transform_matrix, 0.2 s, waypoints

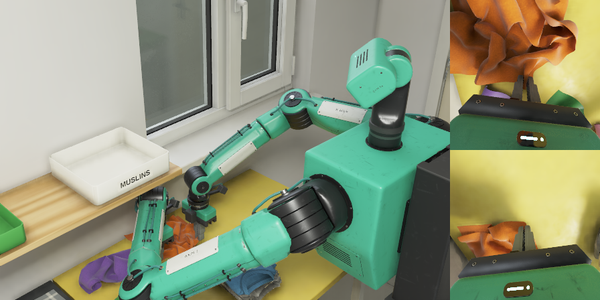R 591 108 794, 0 0 -100, -100 -7 0, 2. L 600 266 794, 0 0 -100, -100 -6 0, 10. Base. Camera -523 991 1907, 65 -58 -49, -67 -75 0
right matrix: 0.067 -0.998 0.004 0.591 -0.998 -0.067 -0.002 0.108 0.002 -0.004 -1.000 0.794; gripper: 0.002
left matrix: 0.057 -0.998 -0.002 0.600 -0.998 -0.057 0.003 0.266 -0.003 0.001 -1.000 0.794; gripper: 0.010
base: 0.000 0.000 0.000

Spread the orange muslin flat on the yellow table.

right matrix: 0.067 -0.998 0.001 0.590 -0.998 -0.067 -0.002 0.103 0.002 -0.001 -1.000 0.794; gripper: 0.000
left matrix: 0.057 -0.998 0.006 0.598 -0.998 -0.057 0.004 0.261 -0.004 -0.006 -1.000 0.794; gripper: 0.000
